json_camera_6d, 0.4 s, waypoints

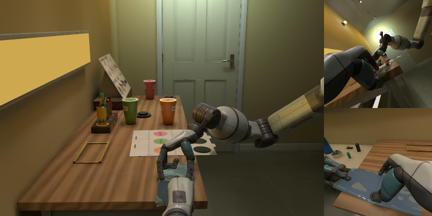R 45 229 1071, -2 94 -35, -100 0 4, 45, tips 22 13 153, 21 103 155, 9 55 93. L 57 273 936, 1 40 92, 1 92 -40, 21, tips 21 -29 154, 23 -86 155, 9 -54 93. Base. Camera 1359, -1 -97 -25
{"right": {"position": [0.045, 0.229, 1.071], "rotation": [-0.036, -0.348, -0.937, -0.999, -0.004, 0.039], "gripper": 0.045, "thumb": [0.022, 0.013, 0.153], "index": [0.021, 0.103, 0.155], "middle": [0.009, 0.055, 0.093]}, "left": {"position": [0.057, 0.273, 0.936], "rotation": [1.000, -0.016, -0.002, 0.014, 0.916, -0.401], "gripper": 0.021, "thumb": [0.021, -0.029, 0.154], "index": [0.023, -0.086, 0.155], "middle": [0.009, -0.054, 0.093]}, "base": [0.000, 0.000, 0.000]}

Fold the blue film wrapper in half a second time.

{"right": {"position": [0.045, 0.235, 1.073], "rotation": [-0.026, -0.343, -0.939, -0.999, -0.014, 0.033], "gripper": 0.047, "thumb": [0.016, 0.012, 0.153], "index": [0.021, 0.103, 0.155], "middle": [0.009, 0.054, 0.092]}, "left": {"position": [0.055, 0.267, 0.935], "rotation": [1.000, -0.016, -0.002, 0.014, 0.916, -0.401], "gripper": 0.011, "thumb": [0.021, -0.037, 0.154], "index": [0.023, -0.081, 0.155], "middle": [0.009, -0.054, 0.092]}, "base": [0.000, 0.000, 0.000]}
